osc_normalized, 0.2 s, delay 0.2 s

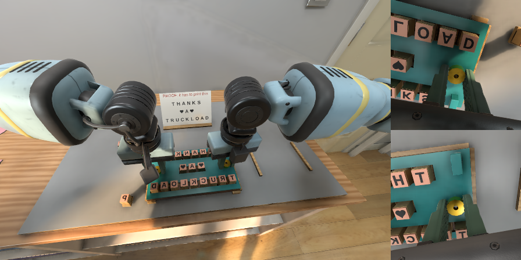R 425 -87 866, 0 0 -100, 22 -98 0, 22. L 406 105 867, 0 0 -100, -12 99 1, 22. Base. Head 0 47. Camera 220 0 1224, 68 0 -73, 0 -100 0

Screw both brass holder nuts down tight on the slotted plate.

[0.000, 0.000, 0.000, 0.000, 0.000, -0.672, 1.00, -0.001, -0.006, -0.001, -0.002, 0.006, -0.673, 1.00, 0.000, 0.000, 0.000, 0.000, 0.000]
